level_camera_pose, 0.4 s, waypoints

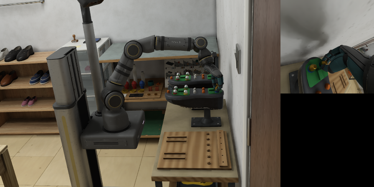R 295 596 1434, -1 100 1, 43 1 -90, 11, tips 12 27 105, 21 51 106, 6 51 106. Base. Camera 790, -4 38 92, 99 11 0
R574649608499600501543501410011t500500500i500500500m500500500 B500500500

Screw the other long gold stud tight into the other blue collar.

R574649608500600500555500417015t500498499i500503500m500504500
